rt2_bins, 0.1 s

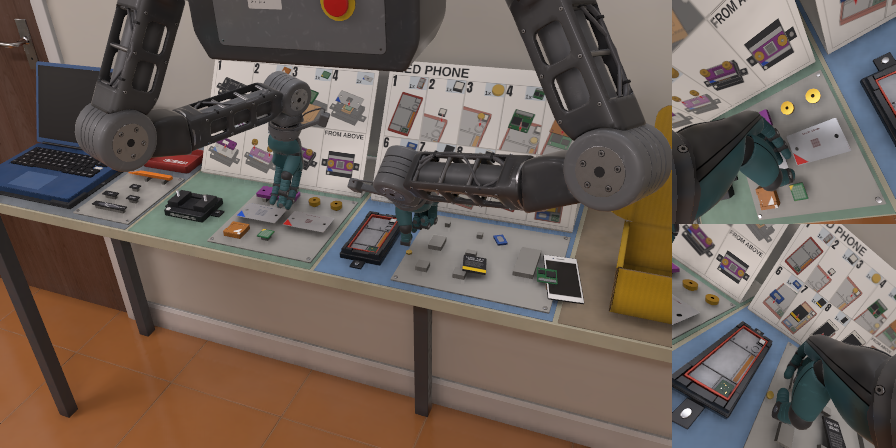R 127 -87 33, 1 2 -100, 100 -4 0, 8, tips 17 31 106, 18 63 108, 7 44 74, -10 40 66. L 153 192 54, -64 0 -77, -75 -24 62, 15, tips 15 -32 124, 21 -62 126, 4 -62 125, -12 -63 122. Camera -881 -403 743, 77 36 -54, 38 -92 -7

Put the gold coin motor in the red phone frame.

0 127 127 124 126 128 128 234 128 128 128 128 128 128 128 128 128 128 128 128 128 128 128 128 128 128 215 128 128 128 128 128 128 128 128 128 128 128 128
